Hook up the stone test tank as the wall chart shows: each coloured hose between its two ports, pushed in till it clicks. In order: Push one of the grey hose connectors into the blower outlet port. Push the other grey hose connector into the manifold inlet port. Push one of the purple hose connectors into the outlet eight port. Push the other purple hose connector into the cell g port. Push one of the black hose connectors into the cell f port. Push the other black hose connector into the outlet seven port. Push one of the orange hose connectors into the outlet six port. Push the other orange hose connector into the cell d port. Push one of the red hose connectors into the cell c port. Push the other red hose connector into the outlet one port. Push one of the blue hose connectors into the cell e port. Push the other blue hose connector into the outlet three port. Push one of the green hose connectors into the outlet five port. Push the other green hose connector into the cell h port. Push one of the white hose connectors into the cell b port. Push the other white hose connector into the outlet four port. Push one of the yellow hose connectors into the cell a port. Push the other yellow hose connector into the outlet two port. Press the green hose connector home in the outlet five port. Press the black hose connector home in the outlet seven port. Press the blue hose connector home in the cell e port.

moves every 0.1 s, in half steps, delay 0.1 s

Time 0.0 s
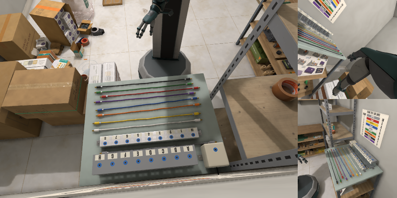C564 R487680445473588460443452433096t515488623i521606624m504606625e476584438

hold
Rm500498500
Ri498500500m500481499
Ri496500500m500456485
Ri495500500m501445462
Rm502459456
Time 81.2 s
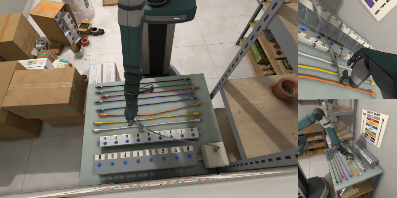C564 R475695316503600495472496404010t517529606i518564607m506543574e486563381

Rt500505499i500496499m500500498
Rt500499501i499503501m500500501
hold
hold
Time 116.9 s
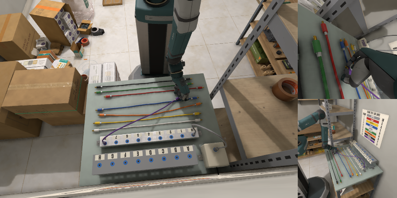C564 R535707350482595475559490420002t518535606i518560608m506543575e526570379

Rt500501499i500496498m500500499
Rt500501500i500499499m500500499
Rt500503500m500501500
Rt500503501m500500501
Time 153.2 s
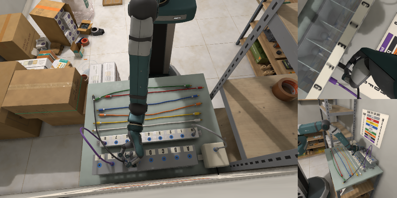C564 R469673260431528433569499428000t517537606i519553609m507545562e491587371

hold
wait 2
R501516502t503512494i503488491m500500501
R501510502t502505497i501496495m500500504
R501504502t501497500i499506498m499499509
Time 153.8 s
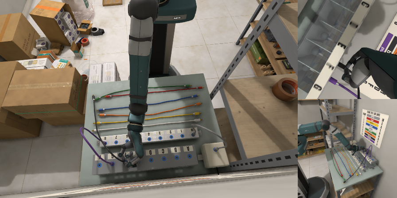C564 R469673260431529433569499428000t517537606i519553609m507545563e491587371

R500500500t501494501i499509499m499499506
R500498500t501494501i499508499
R498496501t501495501m500500502
Rt500499500i500501500
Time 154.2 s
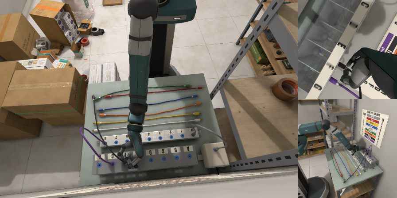C564 R469673260431529434569500428006t518532606i518562608m506544570e491586371

Rm500500502
Rm500500502
Rm500500502
R501498504t500496500i500504500m500500502
R511494516
R519488530500498500500m500500501
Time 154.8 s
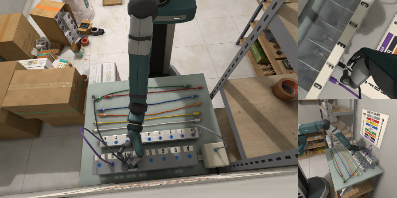C564 R468673261431529434569500428008t518530606i518564608m506543573e491586371

R515486544
R504482555
R496484564500502500500
R495486568i499500500
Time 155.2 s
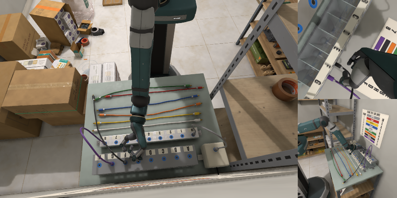C564 R471669271432529433570500428013t518527606i518567608m506543574e492575374

R500488571502502499500
R505488576504500501500
R508490577504500501500
R508492577504500499500
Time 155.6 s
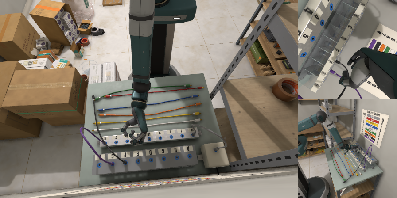C564 R472667285431530434570501428013t518527606i517567608m506543574e492568377

R502494579504502499500
R496494578503504497500
R485496577506510484500
R474500576508518469500
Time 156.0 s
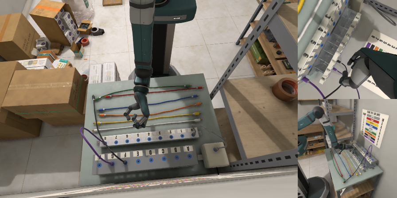C564 R474666304431534436568501427013t518527606i517567608m506543574e492558383

R459504568507526458500
R449506561506530455500
R435510556505536453500
R426512555504538455500
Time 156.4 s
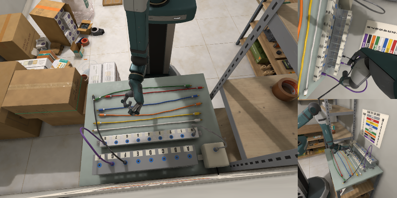C564 R466667318435558451551486415013t518527606i517567608m506543574e486552389

R430512545502538458500
R437510535502538456500
R444508531500538456500
R446508530498538457500
